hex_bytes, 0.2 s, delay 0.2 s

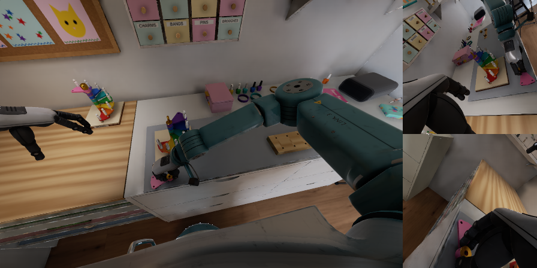R -124 507 191, 1 100 0, -100 1 -1, 20, tips 15 26 125, 24 59 126, 6 64 125. L -371 307 212, 0 100 0, -68 0 -73, 96, tips 15 12 123, 21 -106 124, 4 -106 125. Base. Head -12 52. Camera 538, 0 79 62, 100 0 0

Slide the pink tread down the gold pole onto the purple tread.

802809753800800800AD37FF81E800800800800800800800800800800800800800000800800800800800800800800800800800800800800
